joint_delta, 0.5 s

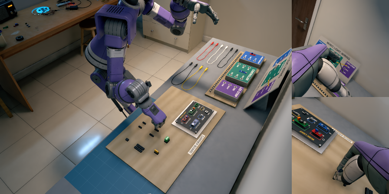R joints 22 18 50 122 31 -101 -9, 331 -468 52, -6 9 -99, 93 -37 -9, 3, tips 16 32 124, 16 54 125, 7 46 62, -10 43 55. L joints 73 16 -25 139 28 -102 100, 475 2 364, 34 -81 -48, -92 -38 0, 96, tips 15 12 123, 21 -106 124, 4 -106 125, -13 -107 122. Torso joints 433. Base. Camera 477 -1101 864, -21 69 -70, 96 26 -4

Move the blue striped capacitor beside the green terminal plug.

R490482508504504532487497t503517495i503483493m500499501r500500501
